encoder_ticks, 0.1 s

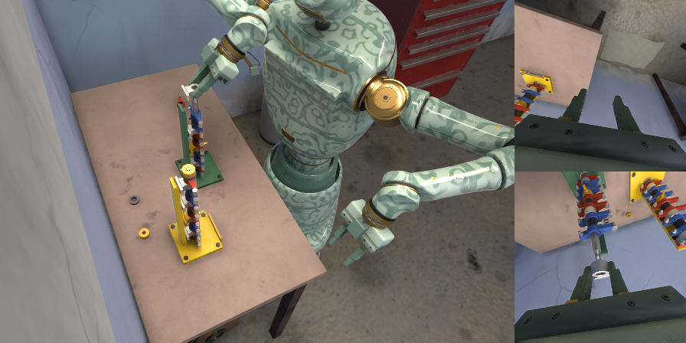R joints 147 24 -100 132 131 -118 165, 432 -118 355, 62 -26 -74, 39 92 0, 28. L joints 62 107 -53 136 103 -65 42, 405 401 206, 42 -9 -90, 21 98 0, 48. Torso joints 224. Base. Camera 869 511 1018, -46 -40 -80, -74 67 8
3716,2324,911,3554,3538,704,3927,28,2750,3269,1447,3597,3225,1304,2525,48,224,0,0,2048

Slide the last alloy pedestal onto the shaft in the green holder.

3695,2319,892,3570,3502,715,3948,1,2750,3270,1447,3597,3225,1305,2524,48,224,0,0,2048
